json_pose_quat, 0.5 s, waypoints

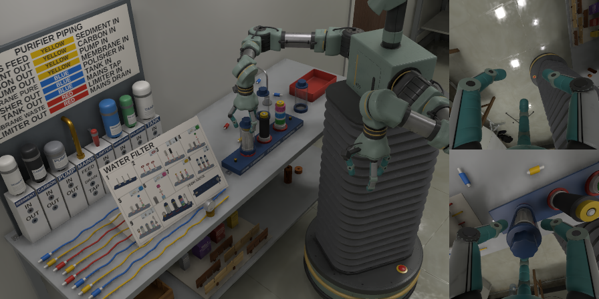R 511 -156 966, 1 -1 -100, -93 36 -1, 64, tips 0 -39 146, 35 20 147, -34 20 146. L 346 434 1121, 1 0 -100, 64 -77 1, 69, tips 0 43 147, 37 -21 147, -37 -21 147. Base. Camera 972 1310 2017, -19 -77 -60, -96 29 -6
{"right": {"position": [0.511, -0.156, 0.966], "rotation": [0.001, 0.564, -0.826, 0.008], "gripper": 0.064, "thumb": [0.000, -0.039, 0.146], "index": [0.035, 0.020, 0.147], "middle": [-0.034, 0.020, 0.146]}, "left": {"position": [0.346, 0.434, 1.121], "rotation": [0.002, 0.940, 0.342, 0.002], "gripper": 0.069, "thumb": [0.000, 0.043, 0.147], "index": [0.037, -0.021, 0.147], "middle": [-0.037, -0.021, 0.147]}, "base": [0.000, 0.000, 0.000]}

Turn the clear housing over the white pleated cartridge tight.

{"right": {"position": [0.511, -0.155, 0.965], "rotation": [-0.003, 0.933, -0.359, 0.005]}, "left": {"gripper": 0.070, "index": [0.037, -0.022, 0.147], "middle": [-0.037, -0.022, 0.147]}}
